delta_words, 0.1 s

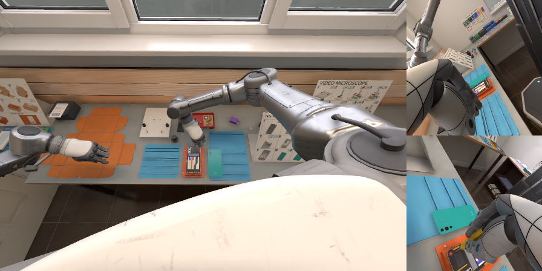R -25 712 374, 1 100 -1, 60 -1 -80, 4, tips 17 42 133, 25 62 135, 7 63 135, -11 36 73. L -407 595 217, 30 95 0, -95 30 0, 0, tips 23 -48 87, 19 -50 134, 6 -47 80, -11 -44 71. Base. Head -18 60. Camera 835, 0 87 50, 100 0 0

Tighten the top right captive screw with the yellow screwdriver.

R away 3 tipnear 1 tipright 2 close 4t504519493i498491497m499490495r500500500 L right 0t500500500i499499500m500500500r500500500 B500500500 E501500
